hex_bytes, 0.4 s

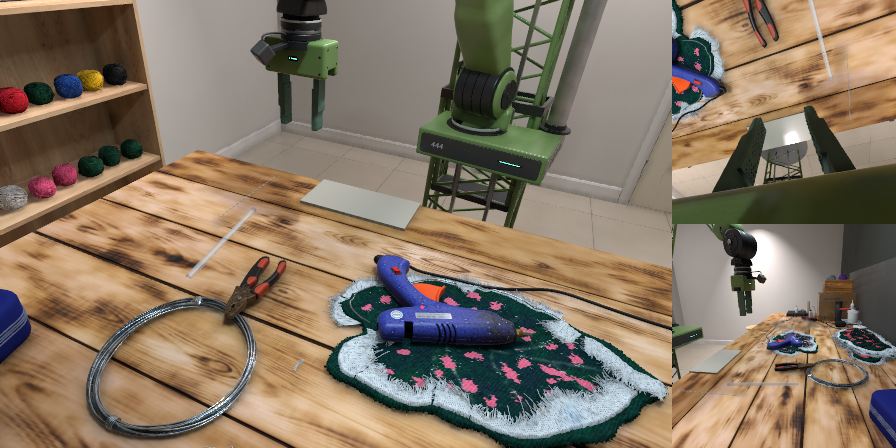R -49 256 730, 0 100 0, -89 0 46, 51. Base. Camera 490, 2 53 85, 100 -4 0

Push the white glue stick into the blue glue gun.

93BAC6B6C8007FA701833800800800
